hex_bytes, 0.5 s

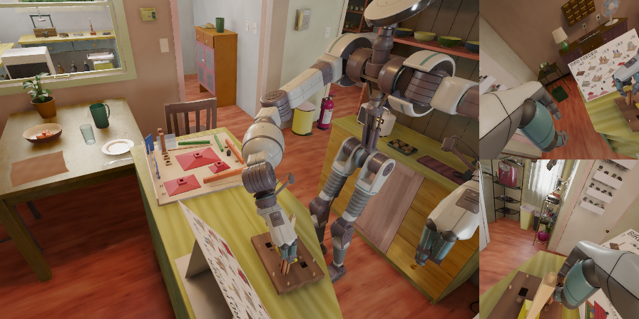R 159 705 526, 20 98 -1, 22 -6 -97, 2, tips 22 40 152, 24 73 155, 8 50 80. L 406 474 366, 0 100 0, 77 0 63, 15, tips 21 -33 153, 23 -83 155, 8 -54 93. Base. Camera 822, 1 56 83, 100 -2 0

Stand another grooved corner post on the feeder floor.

7F97F97F6800800800FFF800800800800800800800800800800800800800800800E09800800800800800800800800800800800800
